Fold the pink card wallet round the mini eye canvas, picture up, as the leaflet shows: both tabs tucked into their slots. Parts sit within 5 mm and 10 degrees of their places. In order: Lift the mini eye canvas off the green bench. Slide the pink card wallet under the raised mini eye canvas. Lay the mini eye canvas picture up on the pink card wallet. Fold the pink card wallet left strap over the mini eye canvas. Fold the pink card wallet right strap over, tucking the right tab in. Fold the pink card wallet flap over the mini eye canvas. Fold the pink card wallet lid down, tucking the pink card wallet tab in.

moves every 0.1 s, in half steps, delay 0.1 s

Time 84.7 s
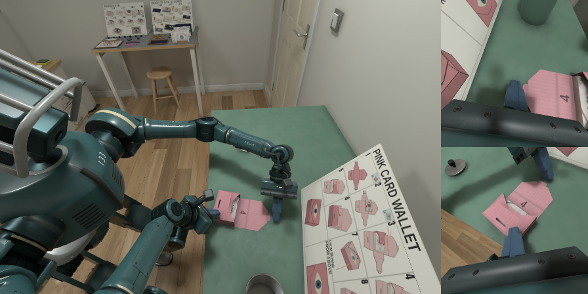C544 R490661335551576540562500422000e446593245 L537670332489577437403505524000e480632408

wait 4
L503504501
hold
hold
L495502503
R502514499 L487502506
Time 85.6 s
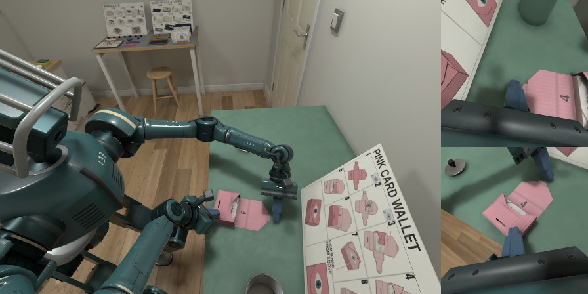C544 R490661335551576540562500422000e446593245 L536670332489577437403505524000e480632408

L486502504
L489500502
L494494502
R502514499499502503500 L491490501
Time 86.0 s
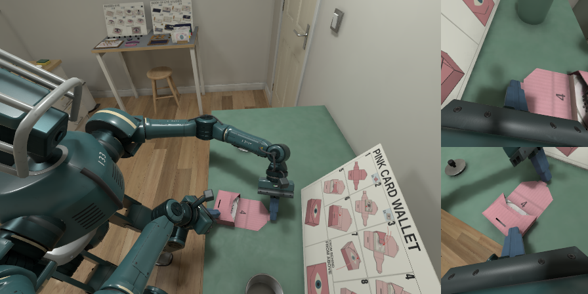C544 R490661335551576540562500422000e446593245 L534670333490577437403506523000e479633411

L499498498
L504510495
L501510497
L494502502
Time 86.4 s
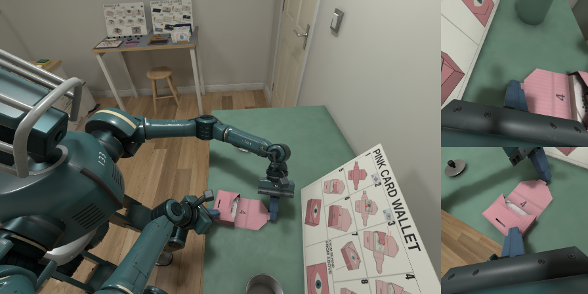C544 R490661335551576540562500421000e446593245 L534670333489577437403505524000e479633411

L491496504
L488494503
L484494501
L481496500
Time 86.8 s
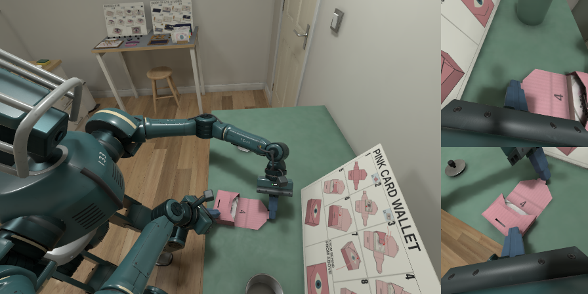C544 R490661335551576540562500421000e446593245 L533668334490577437403506523000e479633413

L482498502
L485498503
L492494503500500507500
L499488503502500511526
